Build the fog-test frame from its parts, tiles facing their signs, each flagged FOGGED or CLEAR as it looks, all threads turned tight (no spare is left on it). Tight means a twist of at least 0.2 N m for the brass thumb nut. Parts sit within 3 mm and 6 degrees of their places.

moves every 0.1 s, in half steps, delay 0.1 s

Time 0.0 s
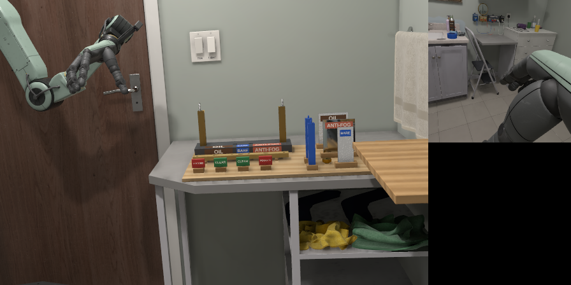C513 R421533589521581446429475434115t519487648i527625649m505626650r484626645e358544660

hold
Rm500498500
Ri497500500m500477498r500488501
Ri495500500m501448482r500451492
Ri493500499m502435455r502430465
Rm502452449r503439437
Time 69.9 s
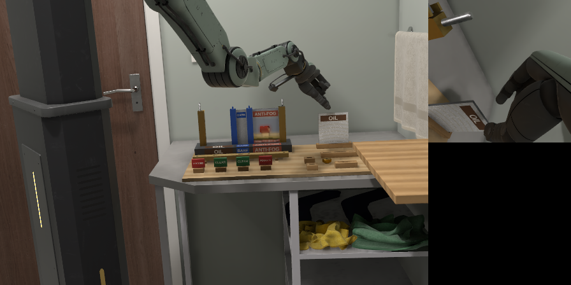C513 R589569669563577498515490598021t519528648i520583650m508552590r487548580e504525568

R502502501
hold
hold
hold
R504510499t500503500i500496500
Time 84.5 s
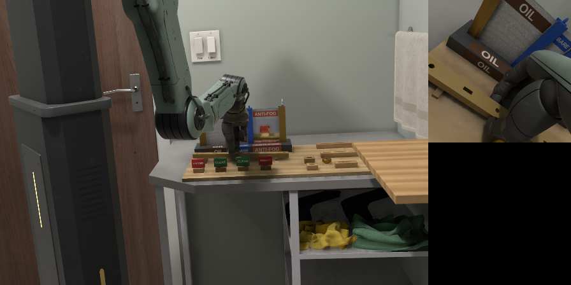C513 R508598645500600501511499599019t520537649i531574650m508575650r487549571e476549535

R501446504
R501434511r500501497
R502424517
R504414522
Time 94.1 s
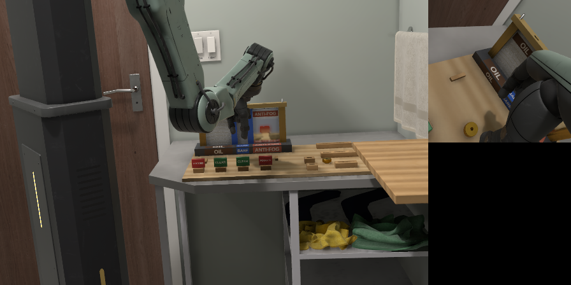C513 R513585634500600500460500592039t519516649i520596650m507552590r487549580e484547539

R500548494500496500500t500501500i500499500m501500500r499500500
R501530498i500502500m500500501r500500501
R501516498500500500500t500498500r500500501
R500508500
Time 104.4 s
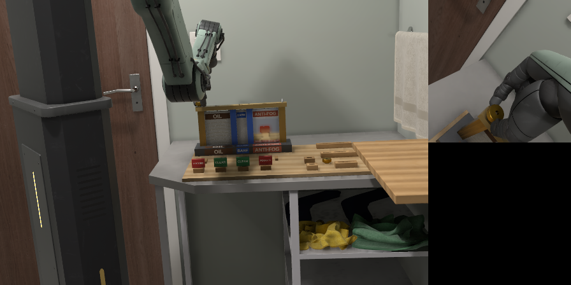C513 R483561678501600502474499597008t513536648i527573651m508553585r487550575e478532570

Rt505500499i497500499
Rt503497499i498503499
Rt501496499i499505499
Rt498497500i502503500
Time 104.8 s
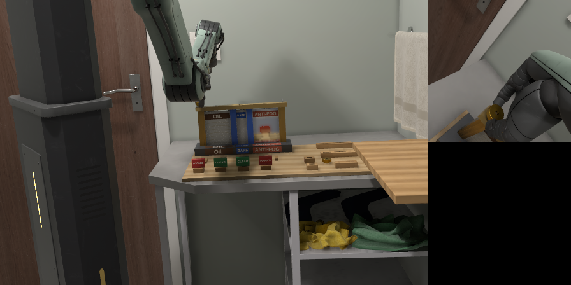C513 R483561678501600502474499597012t519533648i521575651m508553585r487550575e478532570

Rt491500500i508500500
R500500500t486504500i514496500
Rt485508500i515492500
Rt491509500i509492500
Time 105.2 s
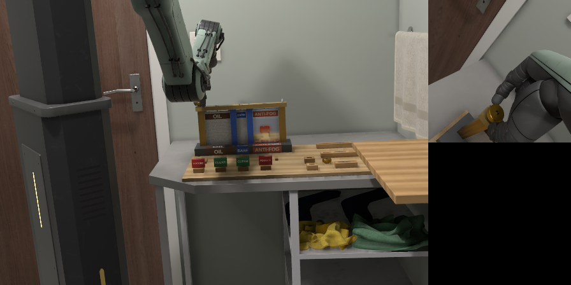C513 R483561677501600502474499597014t512532648i529577650m508553585r487550575e478532569

Rt500511500i500490499
Rt508513499i494487497
Rt510513498i492486496
Rt511508499i494490497
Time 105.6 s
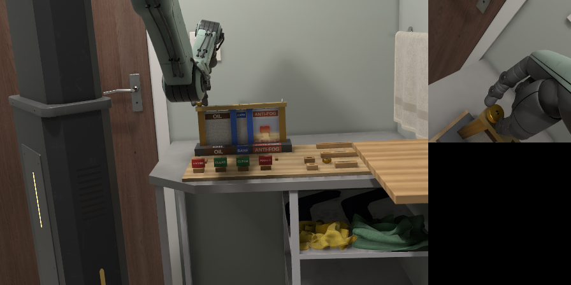C513 R483561677501600502474499597000t504541648i536567650m508553585r487550575e478532569

Rt512507499
Rt513507499i494491496
Rt513508498i493491496
Rt514509497i493491495
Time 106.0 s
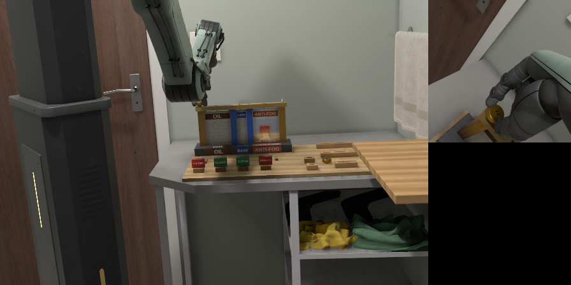C513 R483561678501600502474499597002t507540648i534568651m508553585r487550575e478532570

Rt514511496i493490495
Rt514512496
Ri495487496
Rt510514496
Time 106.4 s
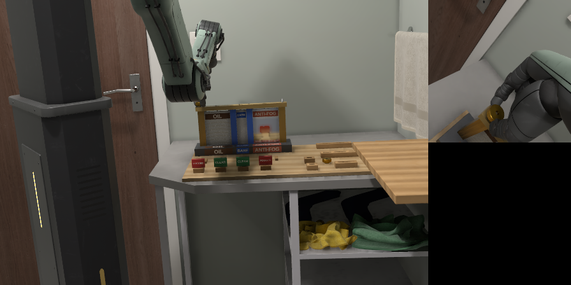C513 R483561678501600502474499597009t514535648i525573651m508553585r487550575e478532569

Rt503499500i497502500
Rt502496500i500504500
Rt499496500
Rt494498500i506502500
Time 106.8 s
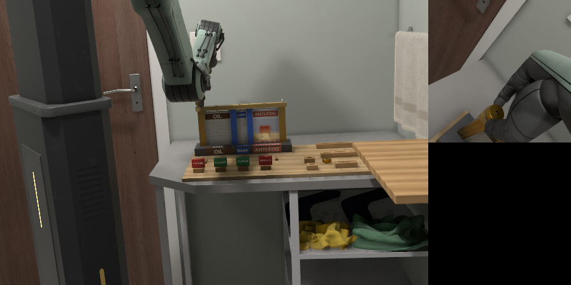C513 R483561678501600502474499597013t520533649i521576651m508553585r487550575e478532569

Rt487502500i512498500
Rt484507500i515494500
Rt488509499i512492499
Rt496510499i504491498
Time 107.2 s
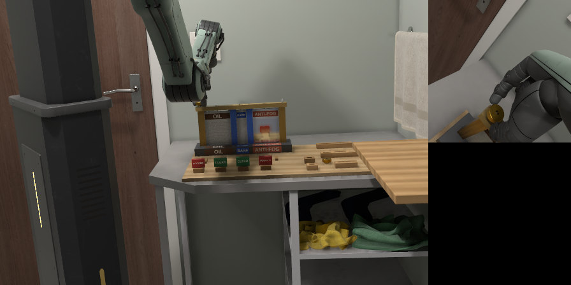C513 R483561677501600502474499597013t508533649i533575651m508553585r487550575e478532569

Rt505512499i496488497
Rt510513499i492486497
Rt512508500i494490498
Rt512508499
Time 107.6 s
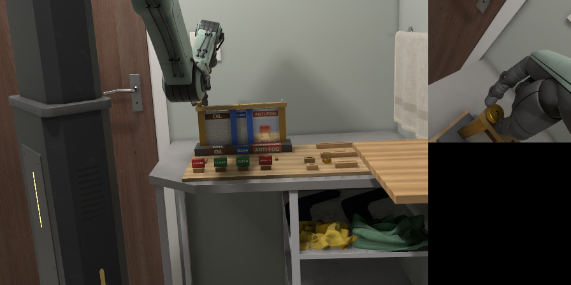C513 R483561677501600502474499597000t504541648i536567650m508553585r487550575e478532569

Rt512508499i494491496
Rt513508498
Rt514509497i493491495
Rt514510496i493490495
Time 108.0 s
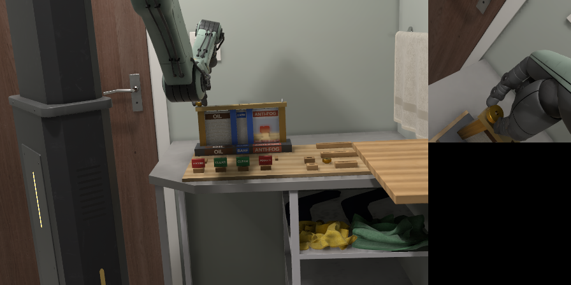C513 R483560678501600502474499597004t508538649i532570651m508553585r487550575e478532570

Rt514511496i493489495
Rt513513496
Rt511514496i497487496
Rt504500500i497501500
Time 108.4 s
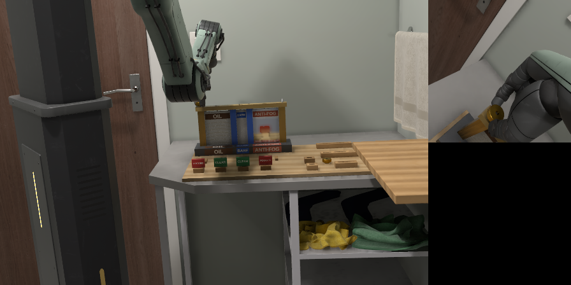C513 R483561678501600502474499597010t516535648i524573651m508553585r487550575e478532569

Rt502497500i498504500
Rt501496500i500504500
Rt497497500i504503500
R500500500t490500500i510499500
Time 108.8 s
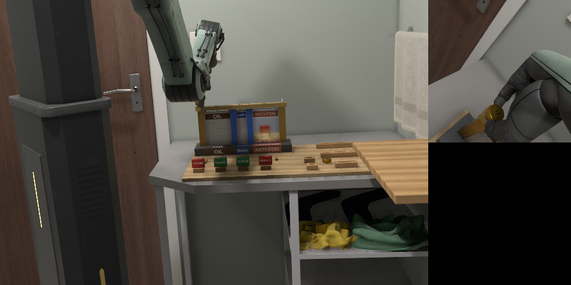C513 R483561677501600502474499597014t520532648i521577651m508553585r487550575e478532569

Rt485505500i514495500
Rt485508500i514492500
Rt492509499i507492499
Rt502511499i499489498
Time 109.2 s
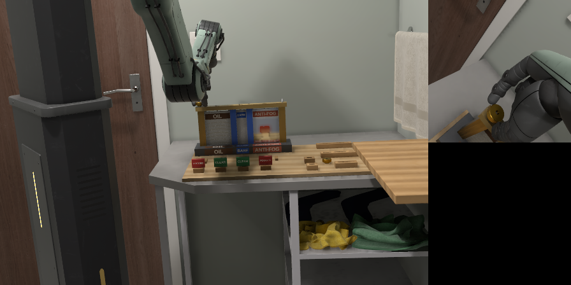C513 R483561677501600502474499597010t505534649i536574651m508553585r487550575e478532569

Rt509513498i493487496
Rt511513498i493487496
Rt512508500i494490497
Rt512507499
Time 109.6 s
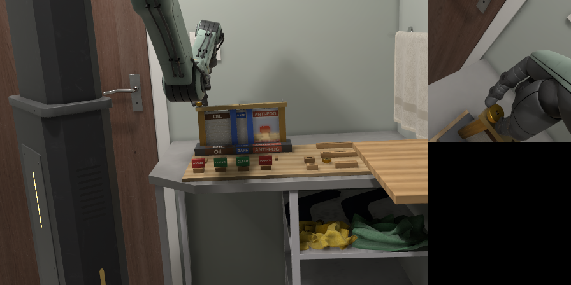C513 R483561677501600502474499597000t505542648i536567650m508553585r487550575e478532569

Rt513507499i494491496
Rt514508497i493491495
Rt514509497i492490495
Rt514511496i492490495
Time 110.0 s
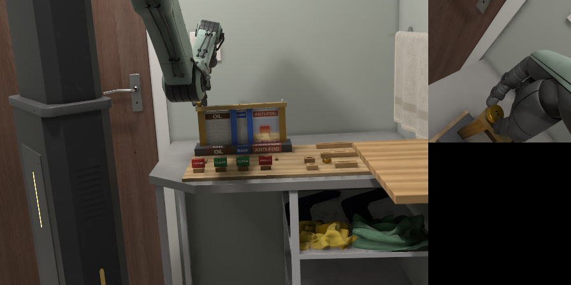C513 R483561678501600502474499597005t509538648i531570651m508553585r487550575e478532569

Rt513512497i494488496
Rt512514496i496487496
hold
Rt503498500i498502500
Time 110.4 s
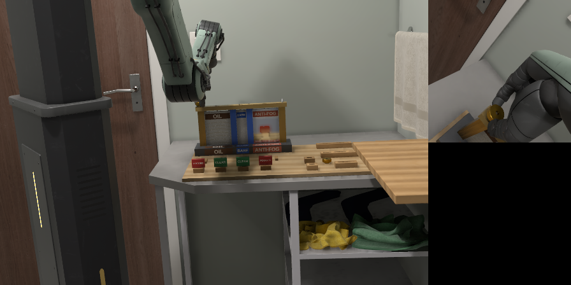C513 R483561678501600502474499597010t517535648i523574651m508553585r487550575e478532569

Rt502495500i500504500
Rt499496500i502504500
Rt493499499i507501499
Rt486504500i513497500
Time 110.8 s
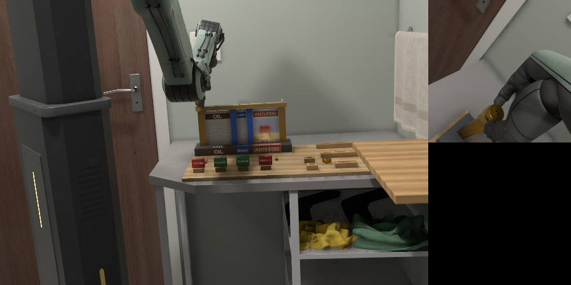C513 R483561678501600502474499597016t520531649i522577651m508553585r487550575e478532569

Rt484508500i515493500
Rt489509500i510492500
Rt499510499i502490498
Rt507512499i495488497
